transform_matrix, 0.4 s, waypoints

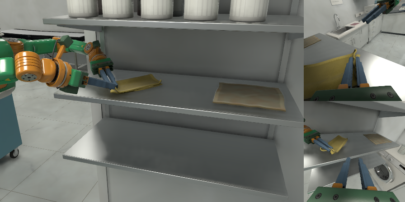R 559 2 1211, 41 82 -40, 90 -44 3, 26. L 490 184 1143, 66 -63 -41, -71 -69 -9, 8. Camera 892 -656 1451, -27 89 -37, 96 29 0
right matrix: 0.156 0.897 0.414 0.559 0.369 -0.442 0.818 0.002 0.916 0.025 -0.400 1.211; gripper: 0.026
left matrix: 0.228 -0.714 0.662 0.490 -0.351 -0.694 -0.628 0.184 0.908 -0.089 -0.409 1.143; gripper: 0.008

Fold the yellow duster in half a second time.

right matrix: 0.156 0.897 0.414 0.558 0.369 -0.442 0.818 0.001 0.916 0.026 -0.400 1.212
left matrix: 0.212 -0.683 0.699 0.482 -0.205 -0.731 -0.651 0.187 0.956 -0.005 -0.294 1.183
